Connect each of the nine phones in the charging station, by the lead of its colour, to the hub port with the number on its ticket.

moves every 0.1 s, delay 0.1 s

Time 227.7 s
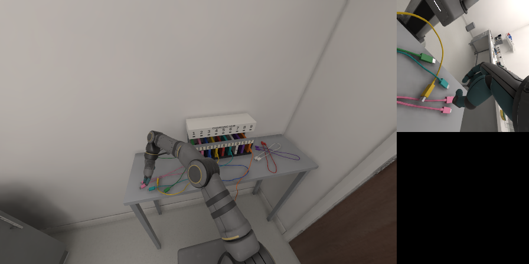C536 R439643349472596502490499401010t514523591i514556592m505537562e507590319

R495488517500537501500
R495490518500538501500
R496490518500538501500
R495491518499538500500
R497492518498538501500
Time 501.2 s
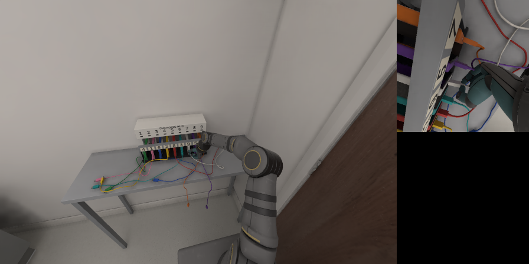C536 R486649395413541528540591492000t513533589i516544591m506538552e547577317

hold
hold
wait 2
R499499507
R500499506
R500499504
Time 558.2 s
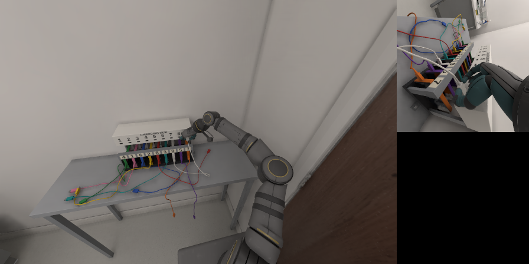C536 R486618392490587548402499482009t515524591i515554592m505537557e564590317

Rm500499504
R501500499500500500500m500499504
Rt500501500
hold
R500500500
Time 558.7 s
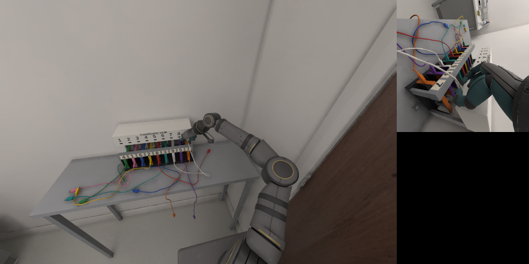C536 R486618391490587549402500482007t515525591i515554592m505536562e565590316

hold
hold
R500502502
R499504503
hold
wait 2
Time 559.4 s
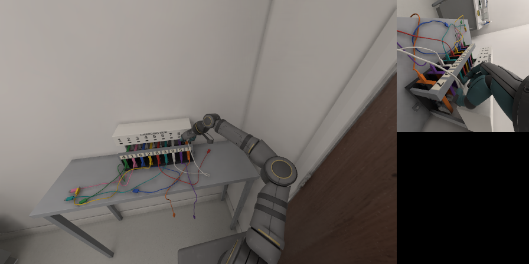C536 R486619392490587549402500482007t515525591i515554592m505536562e565590317

hold
Rt500504500i501495500
hold
Ri501495500
Ri501495500
Rt500502500i500497500
Rt500503499i500500499
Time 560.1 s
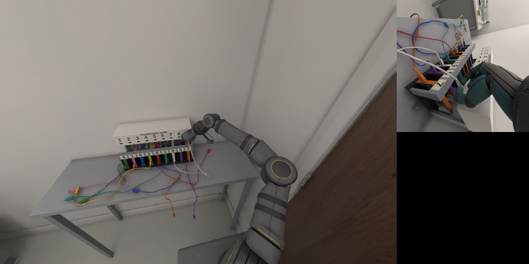C536 R486619392490587549402500482000t515529591i516547592m505536562e565590317

Rt499504499
Rt500504500
Rt500504500
Rt500504500
Rt499504499
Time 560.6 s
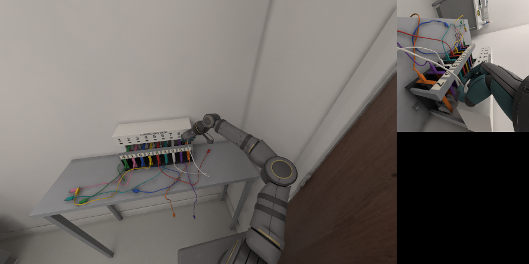C536 R486619392490587549402500482000t515533591i516549591m505536562e565590317

Rt499501499i500498500
Rt500505496i501493497m500500499
Rt501510493i502489494m500500497
Rt501512492i502489493
Rt500508496i501493496m500500497
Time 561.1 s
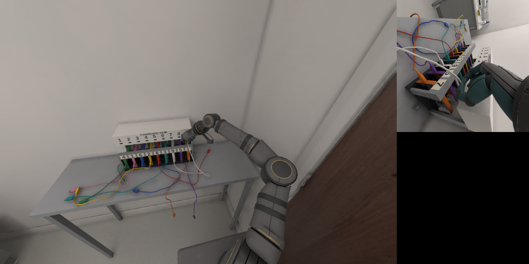C536 R486619392490587549402500482000t516535589i517547591m505536560e565590317

R500500500t500504498i500496498m500500497
Ri499496498
Rm500500497
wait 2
R501499501m500500498
R502498501
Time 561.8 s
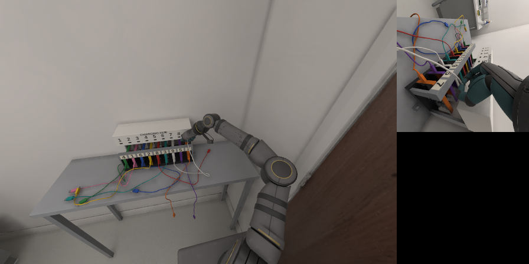C536 R486619392490587549402500481000t515534590i515548591m505536555e565590317

R503497501
R504497501i501495498m500501499
R503498503t500506497i501494497m500501499
R501499504t501508496i502493496
R499500506t501509495i501491495
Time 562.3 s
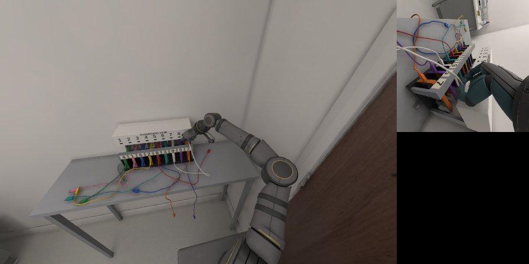C536 R487618392490587549402500481000t515534590i516548591m505537553e565590317

R499500507t501510495
R500500508t501511494i502490494
R502501510
R501502511
R500503512
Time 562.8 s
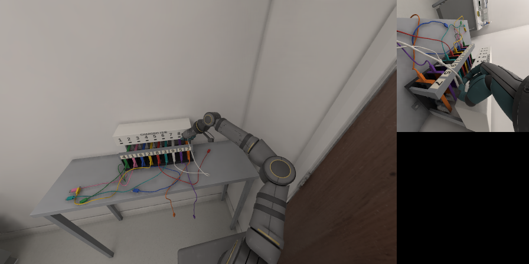C536 R486618393490587549402500481000t515535589i516548590m505537553e564590319

hold
hold
R502500506
R502500504
hold
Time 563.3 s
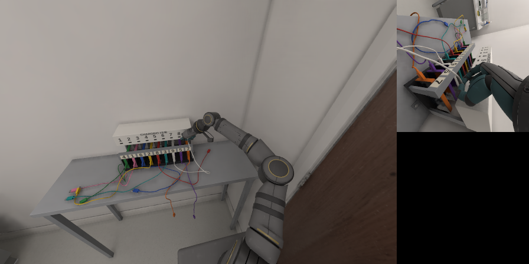C536 R486618394490587549402500481000t516535589i516548590m505537553e564591319

hold
hold
hold
hold
hold
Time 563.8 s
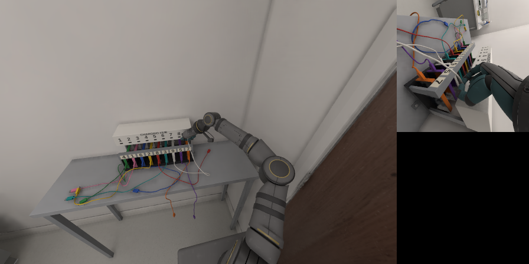C536 R486618394490587549402500481000t516536589i516548591m505537553e564590318

hold
hold
hold
hold
hold
